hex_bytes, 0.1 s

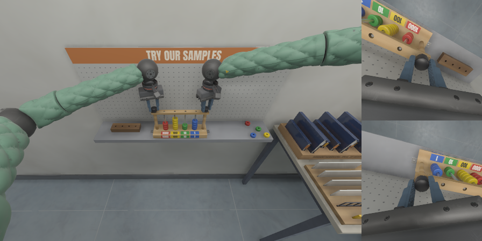R 132 487 588, 0 100 0, -89 0 -45, 29. L -139 488 589, 0 100 0, -97 0 -25, 29. Base. Head 0 44. Camera 670, 0 70 72, 100 0 0

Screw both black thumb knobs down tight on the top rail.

7F38058027FE803AABC568097FD8028047FDAC1C5D800800800800800
